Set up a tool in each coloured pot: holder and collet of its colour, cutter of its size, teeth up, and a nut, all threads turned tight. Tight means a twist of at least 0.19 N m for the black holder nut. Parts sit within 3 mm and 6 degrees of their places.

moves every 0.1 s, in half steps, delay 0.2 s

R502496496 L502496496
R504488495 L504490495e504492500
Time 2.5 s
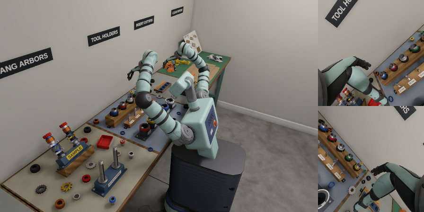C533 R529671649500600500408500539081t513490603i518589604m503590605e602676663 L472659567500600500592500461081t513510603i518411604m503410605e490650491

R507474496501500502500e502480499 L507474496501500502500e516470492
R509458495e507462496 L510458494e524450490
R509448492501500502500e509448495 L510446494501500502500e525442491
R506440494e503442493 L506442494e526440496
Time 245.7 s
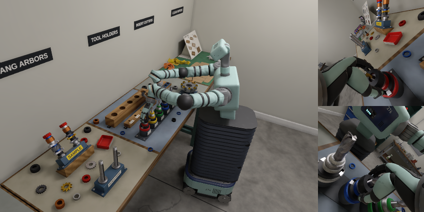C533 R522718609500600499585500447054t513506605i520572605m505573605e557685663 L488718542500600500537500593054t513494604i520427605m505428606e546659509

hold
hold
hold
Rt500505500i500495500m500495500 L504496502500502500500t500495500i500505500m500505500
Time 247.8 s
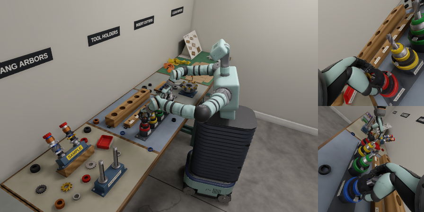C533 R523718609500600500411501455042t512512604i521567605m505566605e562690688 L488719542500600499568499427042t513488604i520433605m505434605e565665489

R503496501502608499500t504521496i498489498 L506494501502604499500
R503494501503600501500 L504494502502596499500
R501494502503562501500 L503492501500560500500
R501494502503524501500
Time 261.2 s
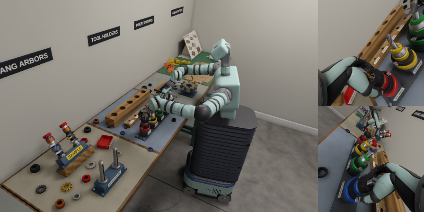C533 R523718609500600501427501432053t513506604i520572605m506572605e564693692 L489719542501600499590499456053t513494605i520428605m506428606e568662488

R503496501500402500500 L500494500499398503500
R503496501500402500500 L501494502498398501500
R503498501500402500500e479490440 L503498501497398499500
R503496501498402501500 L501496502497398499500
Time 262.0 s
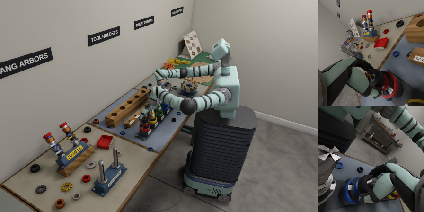C533 R522719609501600500562499422053t513506604i520572605m506572605e558688670 L488718542499600501553500585053t513494605i520428605m506428606e549662505

R506494501 L504496502
hold
hold
hold
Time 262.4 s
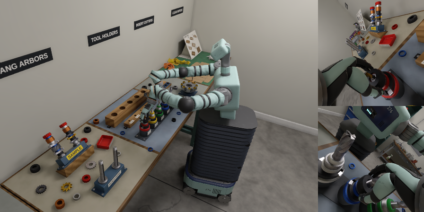C533 R523718608500600500585500447053t513506604i520572605m506572605e557684663 L489718541499600500549500587053t513494605i520428605m506428606e548662506

R503498501500500500500
Rt500506500i500495500m500495500 Lt500495500i500504500m500505500
R504496502500504500500 L503496501500502500500
R504496502500508500500i500495500m500495500 L503496501500506500500i500504500m500505500
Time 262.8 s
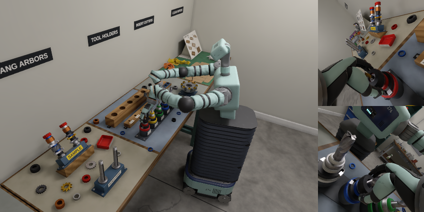C533 R523718608500600500585500447053t513506604i520572605m506572605e557684663 L488718542500600500549500587053t513494605i520428605m506428606e548662506

R504496502500510500500t500499500i500495500m500495500 L504496502500510500500t500501500i500505500m500506500
R504496502500518500500t501504500i500498500m500498500 L503496501500520500500t500501500m500501500
R504498502500532500500t501512499i500495500m500495499 L503496501500532500500t500495500i500502500m500503499
R504498502500554500500t502521497i499492499m499492498 L502496503500552500500t500486498i500504499m500506498
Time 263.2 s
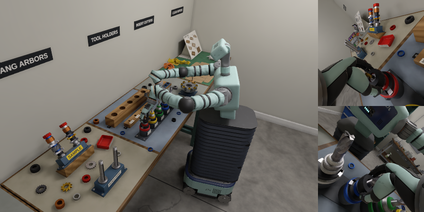C533 R523718608500600500581500441046t512509604i520567605m506568606e557685666 L488718541500600500555500584046t513491605i520432606m505433606e550662504

R502498503500582500500t502522497i499491499m499491498 L503498505500580500500t501478496i500508499m500509497e541502456
R504496502498602501500t502522496i499489498m499489497 L504496502500598500500t501479496i499509499m500510497
R504496502499608503500m500488497e526538576 L503496501502602499500t501479496i499511499m500512497
R503498501500608500500 L503496501502602499500
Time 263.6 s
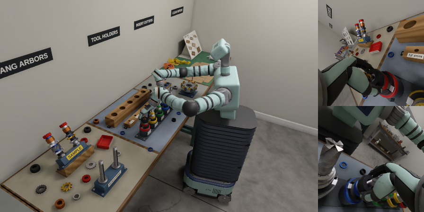C533 R523718609500600501543501410042t512512604i520567605m505567605e561692681 L488719542500600500588500548043t513488604i520433605m505433605e559663494

R501498502497608499500 L503496501503604501500
R502496503498608501500 L503496501503604501500
R504496502500608500500e499482514 L503496501501602502500
R504498502500608500500 L503494501501602502500
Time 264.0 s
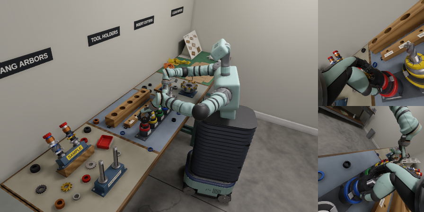C533 R523718608500600501472501404042t512512605i521566605m506567605e564694691 L489719542501600500598499482042t513488604i520433605m505433605e566662488

R502496503500608500500 L503494501502602499500
R502496503500608500500 L501494502502604499500
R504496502501608502500 L501494502502604499500
R504496502501608502500 L504494502502604499500
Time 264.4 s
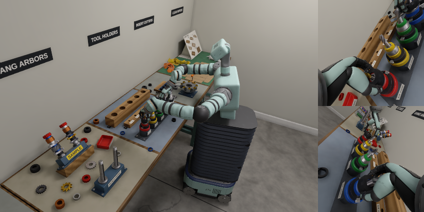C533 R523718608501600500407501465042t513512605i521567605m506567605e561685687 L488719541500600499549499413043t514488604i520433606m505433605e562668490

R503496501502608499500 L504494502500604500500
R502496503503584501500 L504494502500580500500
R502494503501540502500 L504494502500538500500t499480496i499511498
hold
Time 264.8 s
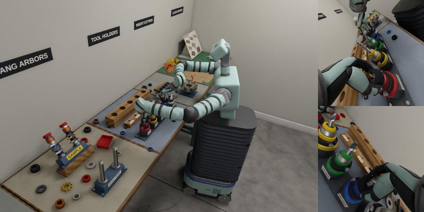C533 R523719608501600500406501535042t513512605i521567605m506567605e557672674 L488719541500600500482500402042t514488604i520433606m505433605e552674500

hold
hold
hold
R504496502t501516497i498492499m500492498 L504494502500498500500t499485497i499508499m500509498
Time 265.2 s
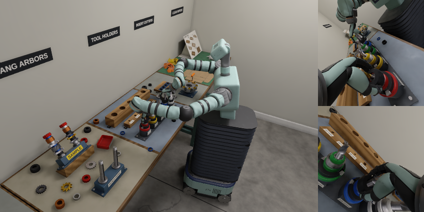C533 R523718608500600500414500551042t513512605i521566605m506567605e557667670 L488719541500600501466500406042t514488604i520433605m505433605e549675504

R504496502500496500500t500506500i499497500m500497500 L504494502500494500500t500495500i500503500m500503500
R504496502500484500500t500499500i500501500m500501500 L504494502500484500500t500501500i500499500m500499500
R504496502500468500500t500499500m500501500e502542527 L504494502500468500500i500498500m500499500
R504498502500440500500t499499500i500502500m500502500 L504496502499438498500t501501500i500498500m500498500
R504498502500416500500t499498500i500502500m500502500 L503496501499410498500t501502500i500497500m500498500
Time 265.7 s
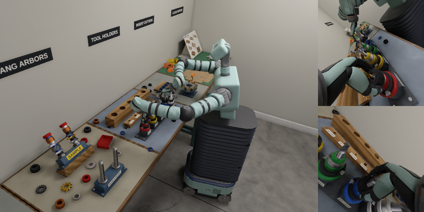C533 R523718608500600500410500543045t514510605i521568605m506568606e557671673 L488719542500600500475500403046t513490604i521432605m506432606e551674501

R504498502498406501500t499495500i500504500m500505500 L503498501500396500500t500504500i500496500m500495500
R503498501498402501500t500497500i500504500 L503496501499394503500t500504500i499497500m500497500
R503498501498402501500t500498500i500502500m500502500 L504496500499394503500t499502500
R501498502500402500500 L504496502501394502500
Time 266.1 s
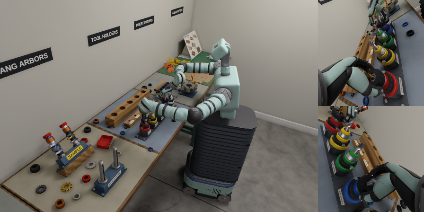C533 R523718608501600500402501481052t513507605i521571605m506572606e561687687 L488719541501600499542499409052t514493604i521428605m506428606e564668489

R501498502500402500500 L505498504501396502500
R501498502497402499500i499500500 L501498502500394500500
R501496502498404501500e501522486 L500496500501392502500
R501496502498402501500 L500494500499392503500
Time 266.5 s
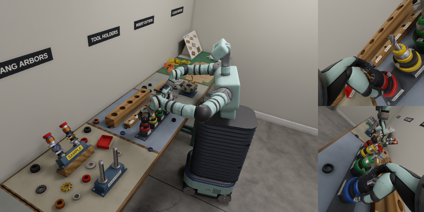C533 R523718609500600501441501420054t513506605i521572605m506573605e565693692 L489719542501600499594499467054t513494604i520428605m506428606e567663488

R503498501500402500500 L501494502498392501500
R503496501500402500500t500501500 L501496502498394501500
R503496501500402500500 L500496500498394501500
R504496500498404501500 L503494501497400499500
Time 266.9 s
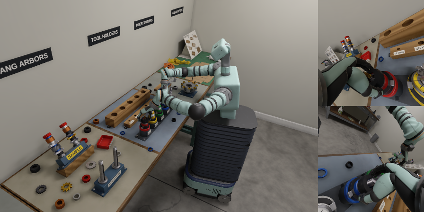C533 R523719609500600500501500400054t513506605i520573605m506573605e563694687 L489719542500600501593499537054t513494604i520428605m506428606e559664493

R504496500499404503500 L504494502497438499500
R504496500501410502500
R504494500501444502500
hold
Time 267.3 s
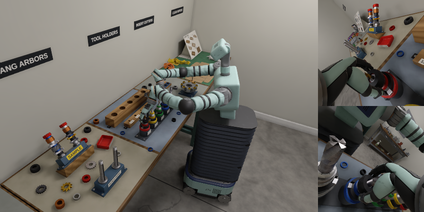C533 R522719609500600499575499434053t513507605i520573605m506573605e558685666 L488719542499600501549500587054t513494604i520428605m506428606e548663505

hold
hold
hold
hold
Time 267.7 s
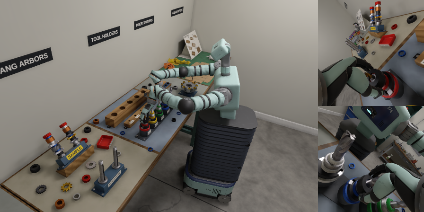C533 R523718608500600499585500447053t513507605i520573605m506573605e557683664 L488718542500600500550500587054t513494604i520428605m506428606e548663505

Rt500504500i500495500m500495500 Lt500495500i500505500m500505500
R504498502500504500500 L503496501500504500500
R504498502500508500500t500504500i500495500m500495500 L503496501500508500500t500495500m500505500
R504496502500514500500t500504500i500495500m500495500 L501496502500514500500t500495500i500505500m500506500
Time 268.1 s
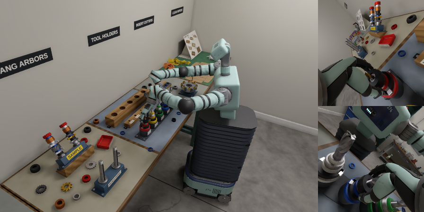C533 R523718608500600500584500446050t513508605i520570605m506570606e557684664 L488719542500600500550500587050t513492604i520430605m506430606e548664505

R504496502500526500500t499500500i500499500m500499500 L502496503500526500500t500501500i500505500m500501500
R504498502500540500500t500508499i500497500m500496499 L504496502500540500500t500497500i500501500m500502499
R502498503500564500500t501516498i499493500m499493498 L504496502500566500500t500489499i500504499m500506498
R502496503500586500500t503521496i499490499m499490497e517542569 L504496502500590500500t501480497i499508499m500509497e548500449
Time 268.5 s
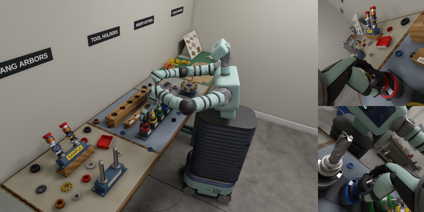C533 R523718608500600500575500433046t512509605i520568605m506568606e558686670 L488719541500600500563500578046t513491605i520433606m505432606e551665501

R504496502498598501500 L504496502500600500500t501479496i499510498m500511497
R504496502498600501500t504521496i499488498m500488497 L504496502500602500500t501479496i499511499m500512498
R504496502498598501500 L504496502501604502500
R504496502498598501500 L504496502503604501500
